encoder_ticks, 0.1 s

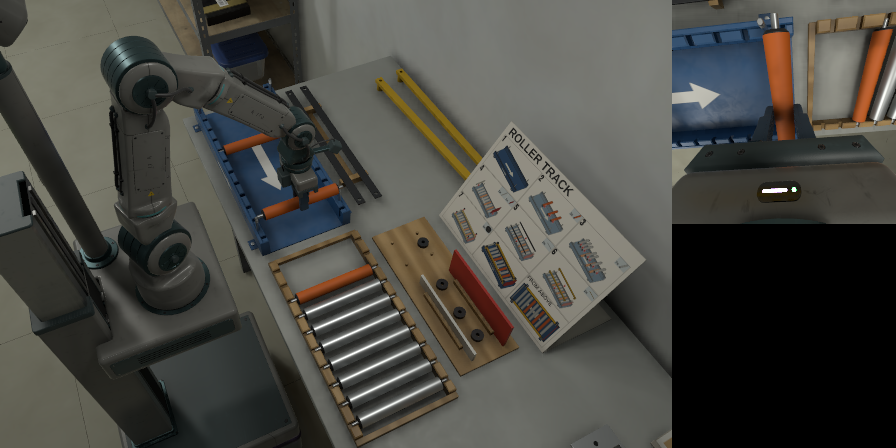R joints -23 6 -15 133 2 42 5, 393 46 926, 0 -1 -100, 2 -100 1, 27. Torso joints 462. Base. Camera 110 -785 1967, 25 56 -79, 91 -41 0
1792,2117,1878,3557,2066,2520,2110,27,462,0,0,2048

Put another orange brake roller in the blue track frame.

1728,2132,1925,3535,2068,2526,2219,14,462,0,0,2048
